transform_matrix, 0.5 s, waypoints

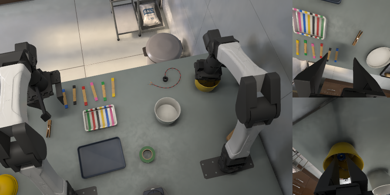R 404 -347 843, 4 9 -100, -98 22 -2, 23. L 396 294 927, 0 -4 -100, -4 100 -4, 75. Camera 24 20 1757, 36 -8 -93, -22 -98 -1
right matrix: -0.215 -0.976 0.038 0.404 -0.972 0.217 0.091 -0.347 -0.097 -0.017 -0.995 0.843; gripper: 0.023
left matrix: -0.999 -0.035 -0.001 0.396 -0.035 0.999 -0.038 0.294 0.003 -0.037 -0.999 0.927; gripper: 0.075

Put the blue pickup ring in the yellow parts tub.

right matrix: -0.215 -0.976 0.040 0.405 -0.972 0.217 0.091 -0.347 -0.098 -0.020 -0.995 0.822; gripper: 0.013
left matrix: -0.999 -0.035 -0.002 0.396 -0.035 0.999 -0.038 0.294 0.003 -0.037 -0.999 0.927
